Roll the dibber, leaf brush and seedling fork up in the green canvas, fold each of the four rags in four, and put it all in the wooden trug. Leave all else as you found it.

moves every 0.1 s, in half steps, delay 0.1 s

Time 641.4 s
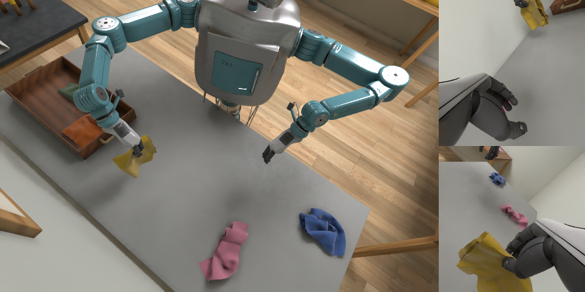C561 R446688345499600500578500438001t515541623i521557625m504557624e423642427 L570694352501600500577499564034t515477625i521428626m504429625e658632391

B486432504
B486434505
B487437504
B487441504
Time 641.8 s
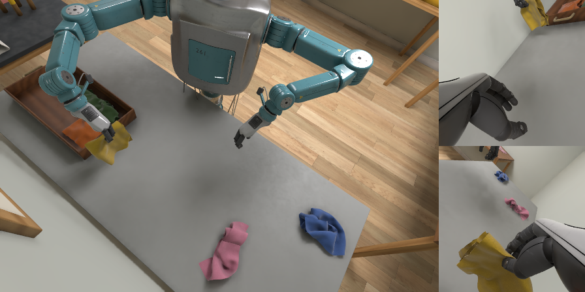C561 R420688357499600500579500439001t515541623i521557625m504557624e396642439 L544694366501600500576499565034t515477625i521428626m504429625e632632407

B488446504
B489451503
B491457503
B492464502
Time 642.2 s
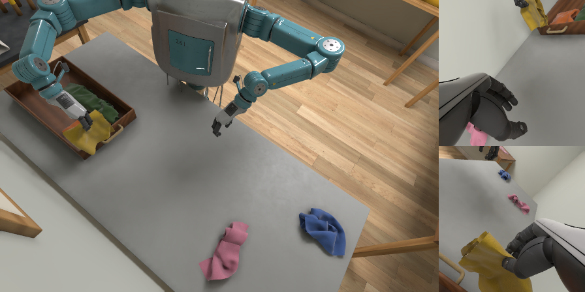C561 R400688367499600500580500440001t515541623i521557625m504557624e374642449 L524694376501600500575499566034t515477625i521428626m504429625e610632419

B494472502
B496479501
B497487501
hold
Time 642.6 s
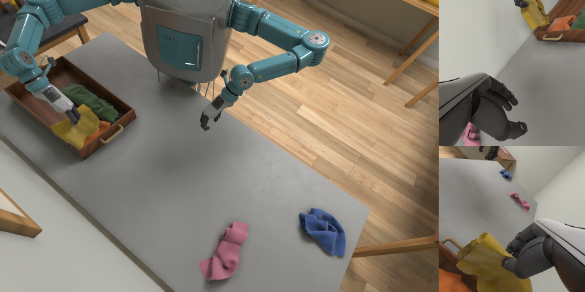C561 R390688371499600500580500440001t515541623i521557625m504557624e363642453 L514694381501600500575499567034t515477625i521428626m504429625e599632425

hold
B500499500
B500497500
B499496500
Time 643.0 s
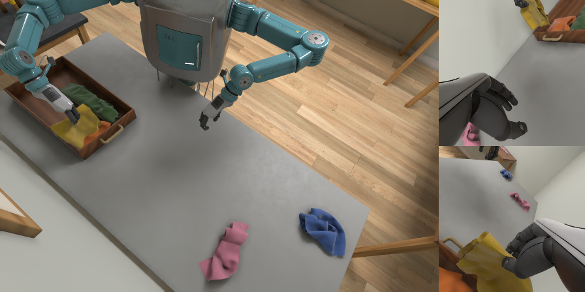C561 R390688371499600500580500440001t515541623i521557625m504557624e361642454 L514694382501600500575499567034t515477625i521428626m504429625e598632426

B499496500
B499495501
B499494501
B498493500
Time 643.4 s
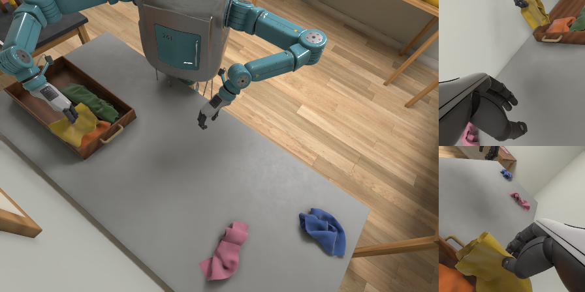C561 R389688372499600500580500440001t515541623i521557625m504557624e360642455 L512694383501600500575499567034t515477625i521428626m504429625e596632427

B498493500
B498492501
B499492501
B499491500
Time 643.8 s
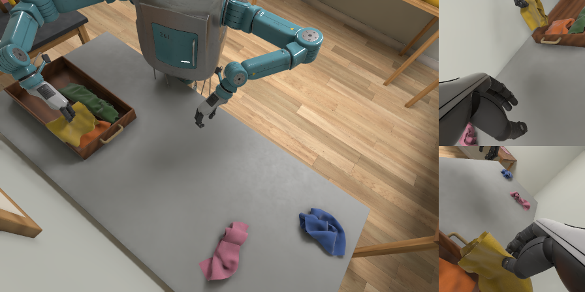C561 R386688374499600500580500440001t515541623i521557625m504557624e357642456 L509694384501600500574499567034t515477625i521428626m504429625e593632428

B498491500
B497490501
B498490501
B498490501
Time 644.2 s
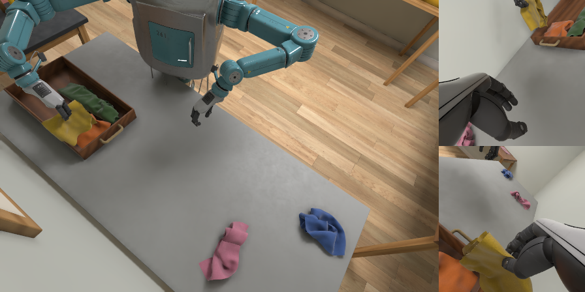C561 R382688375499600500580500441001t515541623i521557625m504557624e353642457 L506694386501600500574499567034t515477625i521428626m504429625e590632430

B498490501
B498489501
B498489500
B497490500
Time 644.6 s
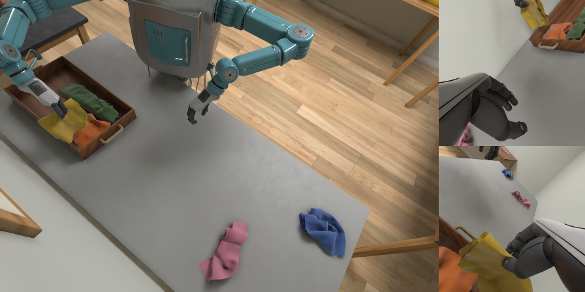C561 R378688377499600500581500441001t515541623i521557625m504557624e349642459 L502694388501600500574499567034t515477625i521428626m504429625e585632432

B497490501
B498490501
B498490501
B498491500
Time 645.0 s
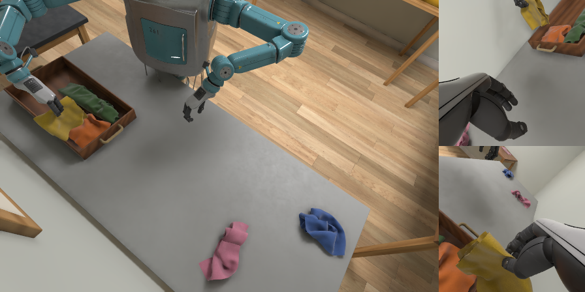C561 R374688379499600500581500441001t515541623i521557625m504557624e345642461 L498694390501600500574499567034t515477625i521428626m504429625e581632435

B498492500
B498492501
B498492501
B499493500
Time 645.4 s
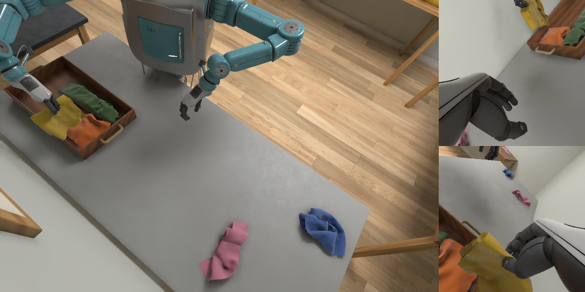C561 R371688380499600500581500441001t515541623i521557625m504557624e342642462 L495694392501600500574499567034t515477625i521428626m504429625e578632436

B499494500
B499495501
B499495501
B499496500
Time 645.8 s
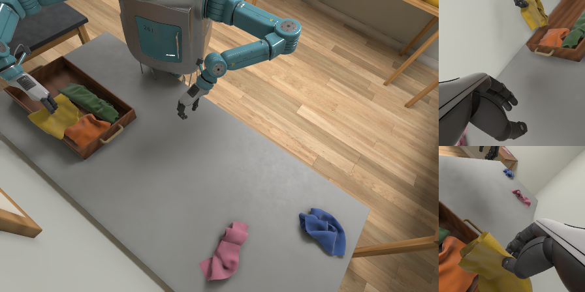C561 R369688381499600500581500441001t515541623i521557625m504557624e339642463 L492694393501600500574499567034t515477625i521428626m504429625e576632438

B499497500
hold
B500499500
hold
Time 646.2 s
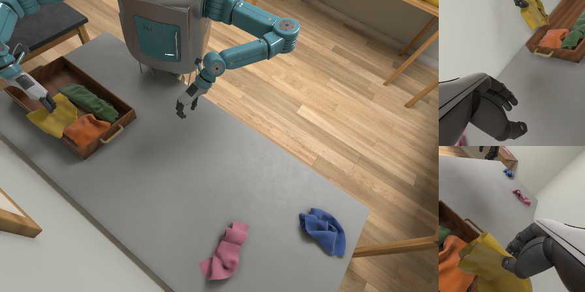C561 R368688382499600500581500441001t515541623i521557625m504557624e338642464 L491694393501600500574499567034t515477625i521428626m504429625e574632438

hold
hold
hold
hold
